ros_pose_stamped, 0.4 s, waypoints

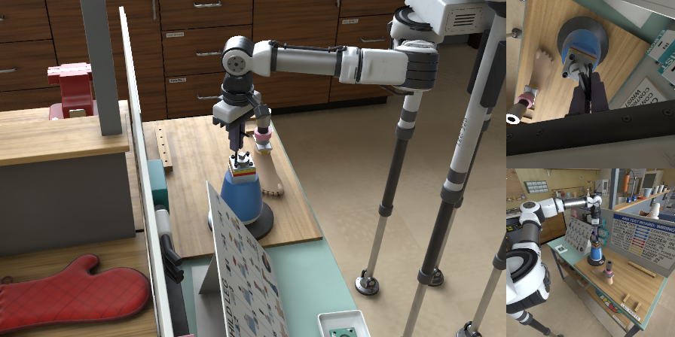R 756 205 1069, 1 -1 -100, 79 62 0, 4. Base. Camera 988 1281 1865, -19 -76 -62, -97 23 3
pose: {position: {x: 0.7555, y: 0.2053, z: 1.0693}, orientation: {x: 0.436, y: 0.900, z: -0.002, w: 0.006}}
gripper: {position: 0.0044}
base: {forward: 0.0000, left: 0.0000, turn_left: 0.000}

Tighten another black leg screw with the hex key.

pose: {position: {x: 0.7555, y: 0.2053, z: 1.0632}, orientation: {x: 0.426, y: 0.905, z: -0.002, w: 0.005}}
gripper: {position: 0.0002}
